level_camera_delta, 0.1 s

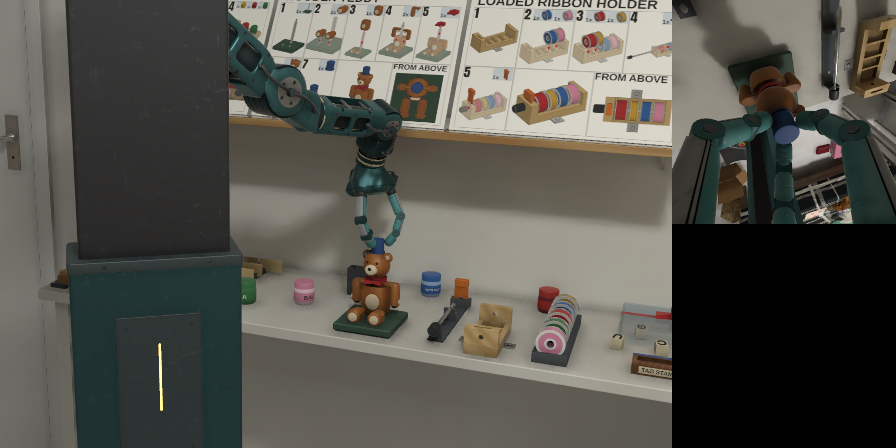R 92 469 1733, 13 96 -25, 44 -29 -85, 28, tips 0 -23 151, 20 11 152, -19 11 152. Base. Camera 641, 1 24 97, 100 -2 0

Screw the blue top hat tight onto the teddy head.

R501499499501499501501t500501500i499500500m500500500 B500500500
